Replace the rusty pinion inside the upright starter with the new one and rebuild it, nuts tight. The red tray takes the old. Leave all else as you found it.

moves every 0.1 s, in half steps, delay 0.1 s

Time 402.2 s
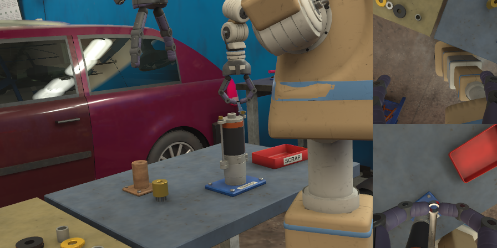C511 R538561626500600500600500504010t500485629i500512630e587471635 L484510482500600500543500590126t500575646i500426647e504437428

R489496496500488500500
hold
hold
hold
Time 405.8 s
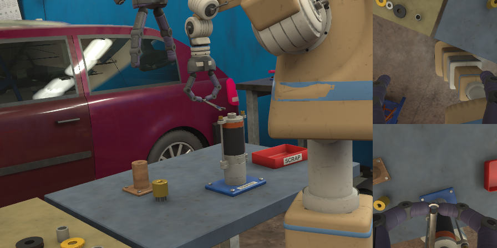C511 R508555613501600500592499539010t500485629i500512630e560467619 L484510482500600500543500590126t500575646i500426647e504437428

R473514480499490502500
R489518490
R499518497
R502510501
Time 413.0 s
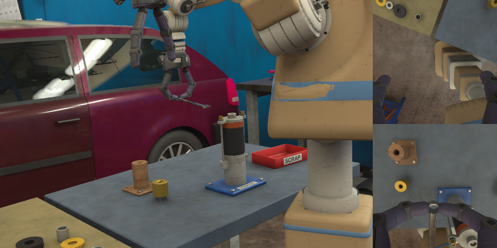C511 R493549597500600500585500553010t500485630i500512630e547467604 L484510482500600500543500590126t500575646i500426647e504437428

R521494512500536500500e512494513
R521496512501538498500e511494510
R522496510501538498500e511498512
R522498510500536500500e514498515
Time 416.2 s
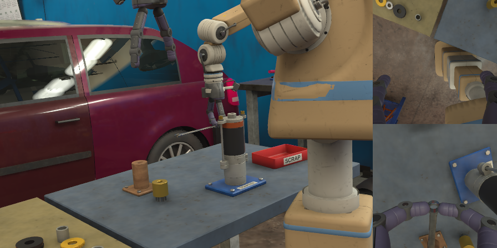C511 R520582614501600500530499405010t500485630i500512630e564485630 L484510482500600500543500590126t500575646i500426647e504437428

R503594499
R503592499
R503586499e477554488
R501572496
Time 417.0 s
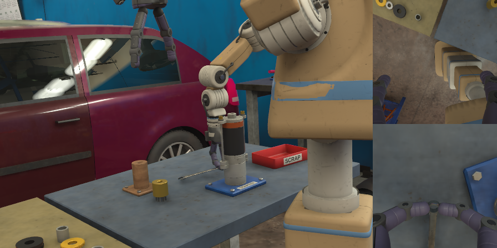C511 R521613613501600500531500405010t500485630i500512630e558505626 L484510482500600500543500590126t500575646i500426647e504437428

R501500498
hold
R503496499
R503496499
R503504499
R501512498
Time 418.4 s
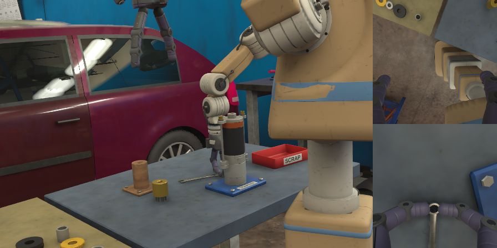C511 R521617613500600500531500405009t500486629i500512630e559510626 L484510482500600500543500590126t500575646i500426647e504437428

R503498499
hold
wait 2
Rt500510495i500481488
Rt500502499i500496498
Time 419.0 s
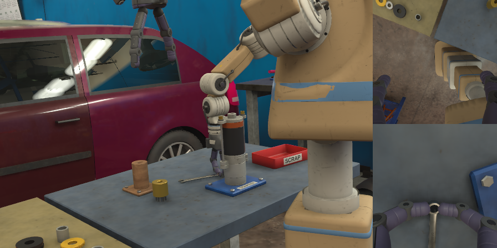C511 R521617613500600500531500405009t500486629i500512630e559510626 L484510482500600500543500590126t500575646i500426647e504437428

Rt500498500i500501500
Rt500497499i500504500
Rt500493500i500509500
Rt500491501i500510500
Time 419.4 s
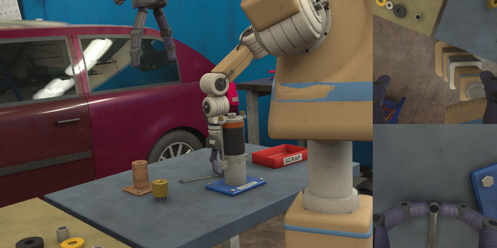C511 R521618613500600500531500405015t500483629i500514630e559510626 L484510482500600500543500590126t500575646i500426647e504437428

Rt500493502i500510501
Ri500508501
R500498500t500497501i500502500
Ri500500501
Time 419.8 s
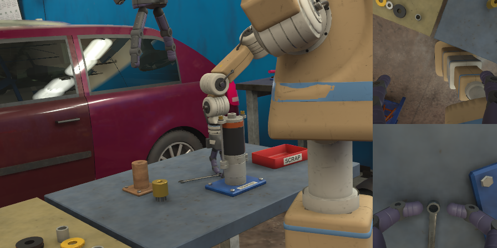C511 R521617613500600500531500405032t500476630i500525630e559510626 L484510482500600500543500590126t500575646i500426647e504437428

Rt500500501
R503498499t500504499i500498499
Rt500508498i500493497
Rt500510496i500488494
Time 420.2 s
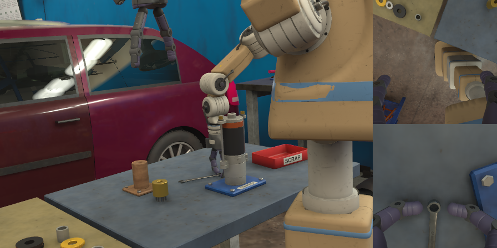C511 R520617613500600500531500405027t500479629i500522629e559510626 L484510482500600500543500590126t500575646i500426647e504437428

R501496498t500508497i500489495
R501490498t500495502i500504503
R501480498
R503470499t500493503i500508505
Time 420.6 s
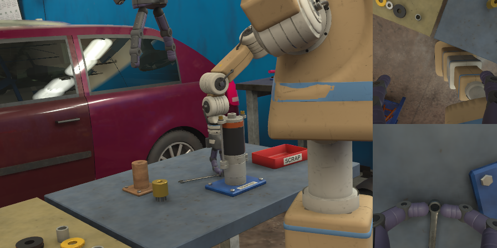C511 R520616613500600500531500405022t500480629i500519629e559509626 L484510482500600500543500590126t500575646i500426647e504437428

R503464499i500504502
R503464499i500501500
R503472499
R503484499
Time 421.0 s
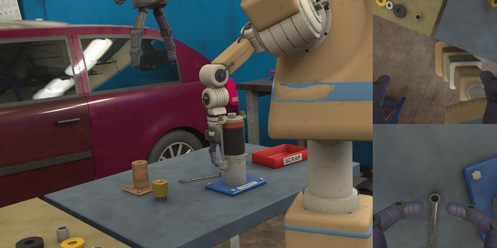C511 R521609613500600500531500405028t500477630i500522631e560505628 L484510482500600500543500590126t500575646i500426647e504437428

hold
hold
R501480498
R501460498
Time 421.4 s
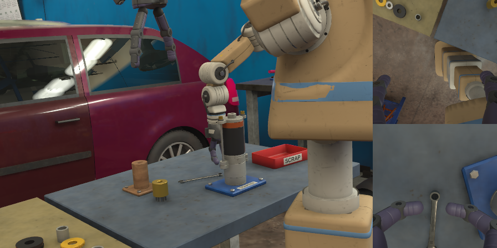C511 R520606613500600500531500405028t500477630i500522630e560503628 L484510482500600500543500590126t500575646i500426647e504437428

R503430499
R503408499
R503394499
R501390498e514432503
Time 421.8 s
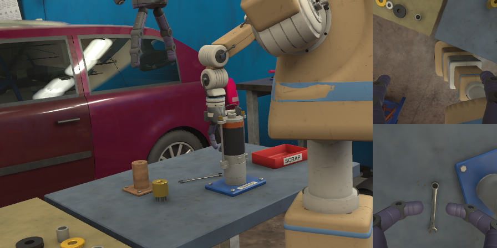C511 R520590613500600500531500405028t500477630i500522630e564493631 L484510482500600500543500590126t500575646i500426647e504437428

R501386498e510428495
R503386497e515432495
R503392497e513430488
R501398498e510422478
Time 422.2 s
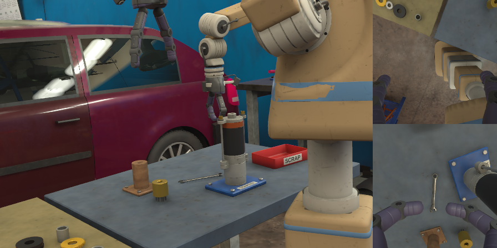C511 R520563613499600500531500405028t500477630i500522630e568477630 L484510482500600500543500590126t500575646i500426647e504437428

R501420498e506436477
R503448499e502462484
R503472499
hold
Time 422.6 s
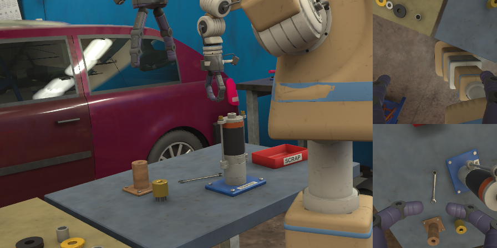C511 R520554613500600500531500405028t500477630i500522630e570468627 L484510482500600500543500590126t500575646i500426647e504437428

hold
hold
Ri500500501
Rt500495506i500506506
Rt500481514i500522515
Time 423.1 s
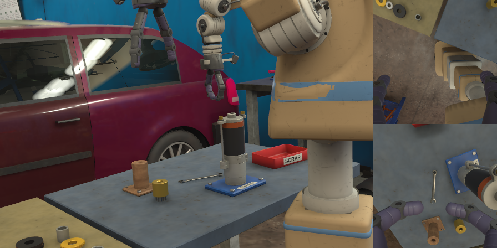C511 R520554613500600500531500405031t500476632i500523632e570468627 L484510482500600500543500590126t500575646i500426647e504437428

Rt500463516i500540516
Rt500461510i500544509
Rt500469501
Rt500483498
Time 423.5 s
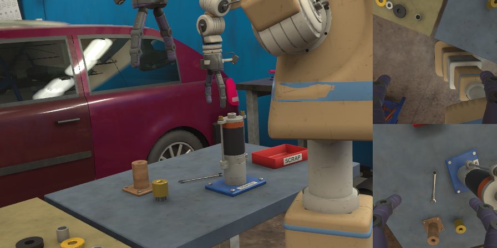C511 R520554613500600500531500405120t500433648i500570648e570468627 L484510482500600500543500590126t500575646i500426647e504437428

hold
hold
R507484492500506500500t500505500i500495499
R517470483502514501500t500513500i500489500e509478493
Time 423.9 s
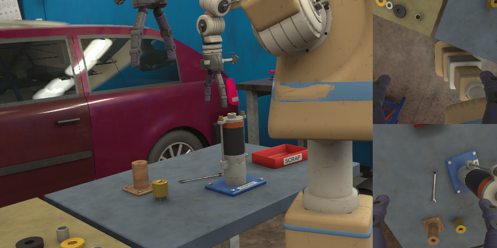C511 R521553613500600500529500404126t500426646i500572647e571467627 L484510482500600500543500590126t500575646i500426647e504437428

R538472458502524501500t500512500i500489500e519470494
R558482433500532500500t500510500i500489500e523480500
R568492422498536499500t500507500i500489500e520490503
R569500425498536499500t500505500i500489500
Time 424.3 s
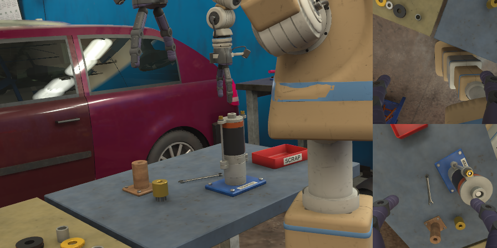C511 R533550599500600501504501400096t500442646i500555647e576462627 L484510482500600500543500590126t500575646i500426647e504437428

R552504442498528499500t500505500i500489500
R532506463498526499500t500506500i500489500
R517504481499554497500t500507500i500489500
R507500492498586499500t500508500i500489500
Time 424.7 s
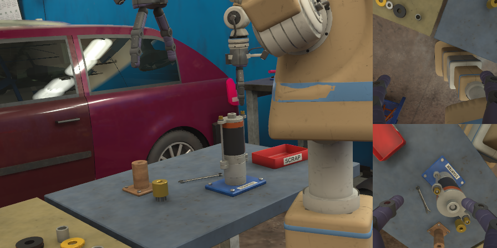C511 R539551593500600501479501402079t500449646i500544647e576462627 L484510482500600500543500590126t500575646i500426647e504437428

R503498497498602499500t500508500i500488500e499502502
R503498499498608499500t500508500i500488500
R503498499500608500500t500508500i500488500
R503500499500600500500t500508500i500487500
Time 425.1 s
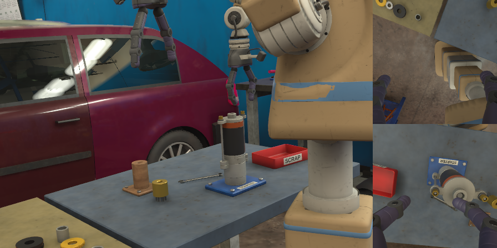C511 R539551592500600500417500444055t500459646i500530647e576463627 L484510482500600500543500590126t500575646i500426647e504437428

R501504498500564500500t500511500i500487500e496502499
R501508498t500512500i500494500
R503510499t500512500i500494500
R503510499t500513500
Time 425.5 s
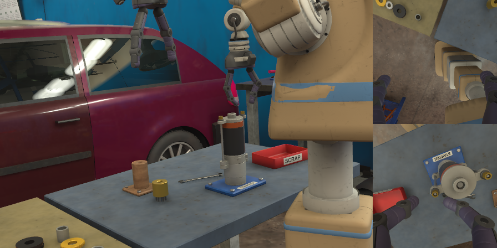C511 R539553592501600500405501470030t500472646i500520647e575464627 L484510482500600500543500590126t500575646i500426647e504437428

R503506499t500504499i500493498
Rt500512495i500480491
Rt500505499i500495498
Rt500511497i500489496
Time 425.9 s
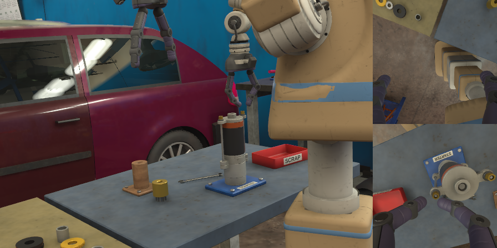C511 R539554592500600500405500469005t500484644i500506642e575465627 L484510482500600500543500590126t500575646i500426647e504437428

R501498498t500498502i500511504
R501508498t500497502i500510504
R501520498500498500500
R501524498
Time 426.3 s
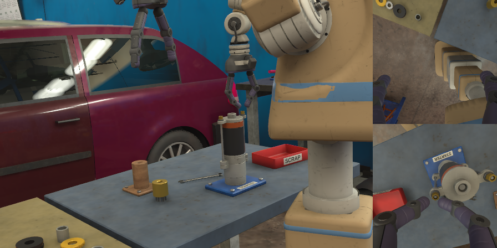C511 R539557592501600500405501468016t500483646i500515647e574466628 L484510482500600500543500590126t500575646i500426647e504437428

R501520498500498500500
R503510499
hold
hold
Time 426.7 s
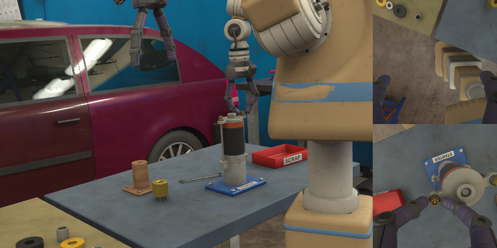C511 R539559592501600500405501468017t500483646i500516647e572468628 L484510482500600500543500590126t500575646i500426647e504437428

hold
Rt500505500i500495500
hold
Rt500505500i500494500
Rt500505500i500494500
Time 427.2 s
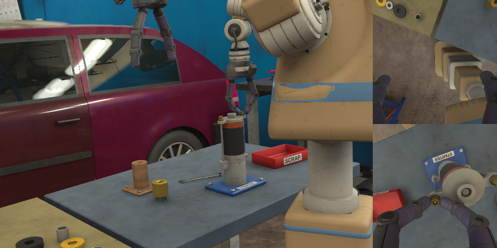C511 R539559592501600500405501468007t500488647i500512648e573468628 L484510482500600500543500590126t500575646i500426647e504437428

Rt500502499i500496498
Rt500505498i500491496
Rt500508496i500486493
Rt500509496i500485493
R503498499500478500500t500510495i500485493
R503498499500438500500t500510496
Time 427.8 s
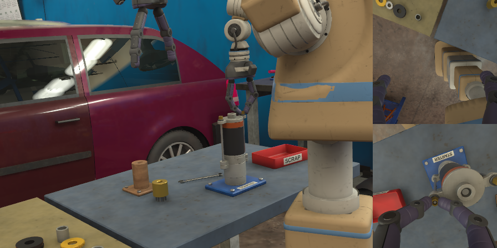C511 R539559592501600500410501457005t500489645i500511646e572468628 L484510482500600500543500590126t500575646i500426647e504437428

R503496499499410502500e501496498
R503496499499400502500t500509496
R503498499500398500500
R503498499500398500500
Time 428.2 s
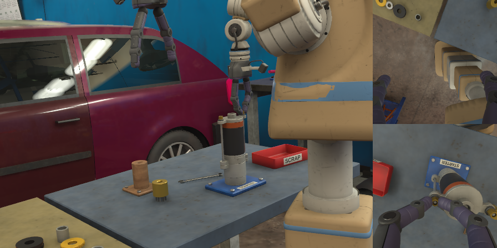C511 R539559592500600500453500411005t500489646i500511646e573468628 L484510482500600500543500590126t500575646i500426647e504437428

R503496499500398500500e498494495
R503498499502398501500
R503498499502400501500
R503496499500398500500
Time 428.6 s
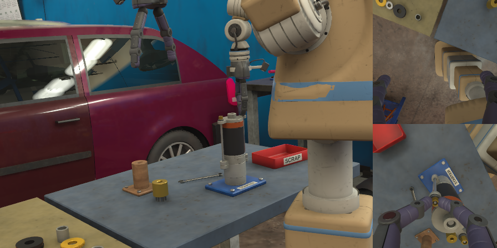C511 R539559592500600500527500404005t500489646i500511646e573467628 L484510482500600500543500590126t500575646i500426647e504437428

R503496499500400500500e501496498
R503498499500400500500
R503498499500400500500
R503498499500398500500
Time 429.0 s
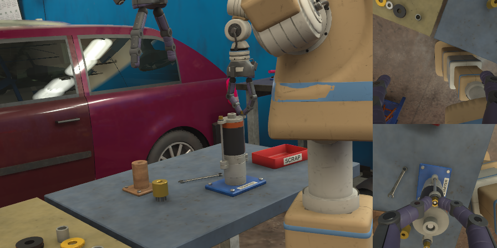C511 R539559592500600500590500456005t500489646i500511646e573467628 L484510482500600500543500590126t500575646i500426647e504437428

R503498499500398500500e500496500
R503498499499400502500
R503496499501400503500
R504498499502398501500e499496497
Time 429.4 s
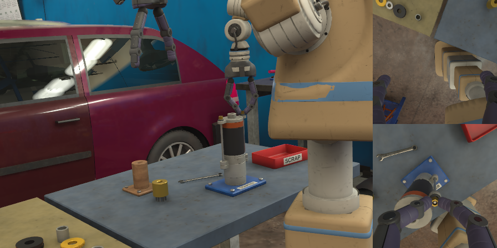C511 R539559592500600500598500520005t500489646i500511646e573467628 L484510482500600500543500590126t500575646i500426647e504437428

R502498501500400500500
R502496501500400500500
R502498501500398500500e499496497
R503498499500400500500
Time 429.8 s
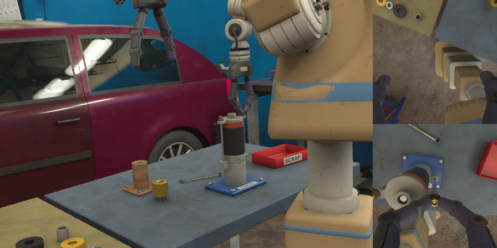C511 R539559592500600500550500587005t500488646i500510646e573466627 L484510482500600500543500590126t500575646i500426647e504437428

R503498499500400500500
R502498501500400500500
R502498501500398500500e499496497
R503498499500400500500
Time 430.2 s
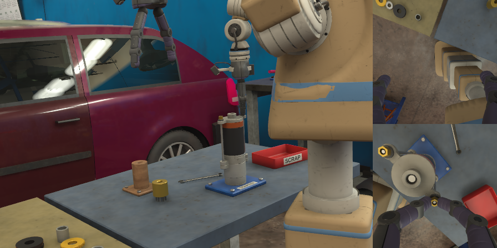C511 R539559592500600500487500599005t500488646i500510646e573465627 L484510482500600500543500590126t500575646i500426647e504437428

R503498499499422502500
R503498499499462502500
R503498499500490500500
hold
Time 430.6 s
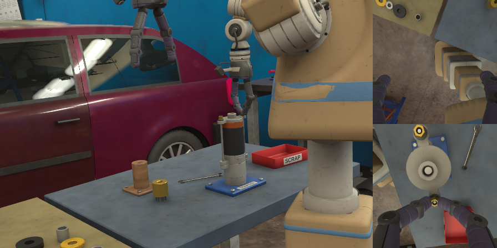C511 R539559592500600500453500589005t500488646i500510646e573465627 L484510482500600500543500590126t500575646i500426647e504437428

hold
Rt500505498i500493498
Rt500499500i500499500
Rt500498500i500502500
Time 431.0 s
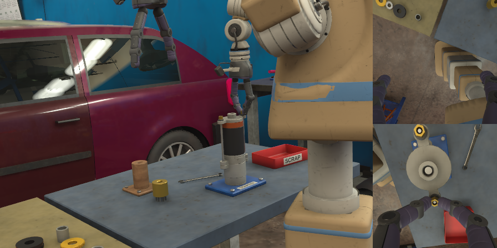C511 R539559592500600500454500589007t500488646i500511647e573465627 L484510482500600500543500590126t500575646i500426647e504437428

Rt500496500i500503500
hold
Rt500499500
Ri500502500
Rt500499500
